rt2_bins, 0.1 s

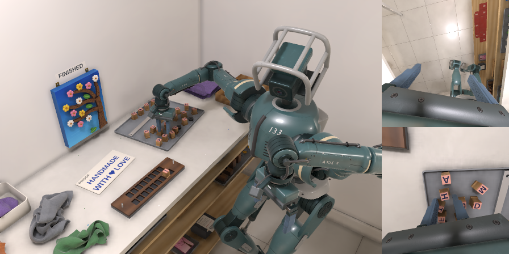R 300 -495 869, 0 0 -100, 69 -73 0, 33. L 369 348 1164, 0 0 -100, 0 -100 0, 110. Base. Camera 866 832 1927, -38 -71 -59, -88 48 -1

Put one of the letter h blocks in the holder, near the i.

0 127 128 124 128 128 128 179 128 128 128 128 128 128 0 128 128 128
